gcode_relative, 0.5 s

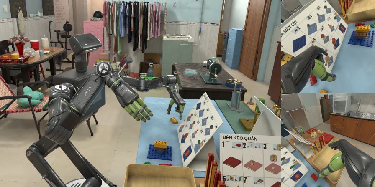R 528 -294 353, 50 41 -76, 64 -77 0, 96, tips 15 -12 123, 21 106 124, 4 106 125, -13 107 122, -28 104 102. L 531 223 117, -8 -17 -98, -90 44 0, 54, tips 15 0 124, 16 -94 125, 6 -43 74, -10 -40 66, -21 -39 59. Base. Camera 850 -1145 739, -35 88 -33, 92 38 3

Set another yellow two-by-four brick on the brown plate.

T1 G91 G1 X0.1 Y0.8 Z0.1
T2 G91 G1 X-17.9 Y111.1 Z-7.5 A-3.9 B2.4 C-17.5 S53.7
